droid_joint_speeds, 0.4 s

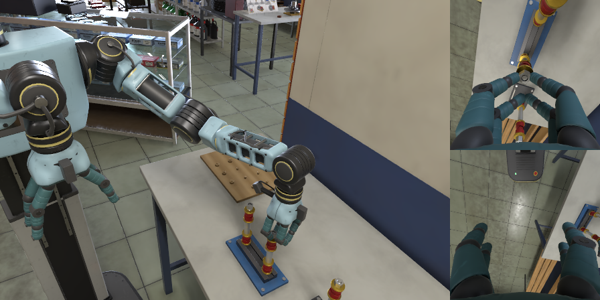R joints 100 19 -83 99 101 -99 -9, 412 -8 392, 0 0 -100, 0 100 0, 112, tips 19 -66 131, 19 66 131, -19 66 131, -19 -66 131. L joints 53 26 -19 50 31 -99 -87, 594 378 185, 0 1 -100, -11 99 0, 12, tips 19 13 131, 19 -15 131, -19 -6 128, -19 7 128. Torso joints 887. Base. Camera 883 -94 802, -60 57 -57, 67 74 3

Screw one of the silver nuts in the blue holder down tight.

[0.00, 0.00, 0.00, 0.00, 0.00, 0.00, 0.00, 0.00, 0.000, 0.000, 0.000, 0.000, 0.000, 0.000, 0.000, 0.000, 0.000, 0.000, 0.000, 0.000, -0.07, 0.14, -0.25, 0.24, 0.29, 0.00, -1.64, 1.00, 0.000, 0.014, 0.008, 0.000, -0.022, 0.010, 0.000, -0.010, 0.008, 0.000, 0.012, 0.008, 0.000, 0.000, 0.000, 0.000]
